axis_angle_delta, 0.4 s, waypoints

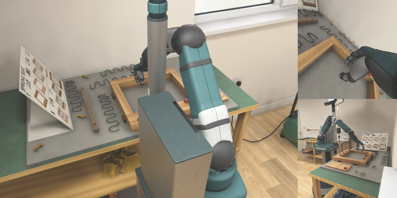R 38 626 98, 0 0 -100, 0 100 0, 33, tips 15 23 124, 21 71 125, 4 71 125. Base. Camera -312 -414 830, 28 74 -61, 93 -36 -1

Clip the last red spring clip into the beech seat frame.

position: 0.1 0.0 0.0; rotation: -0.02 0.33 -0.94 0.1; gripper: 3.3; thumb: 0.0 0.0 0.0; middle: 0.0 0.0 0.0
base: 10.3 0.0 -0.1
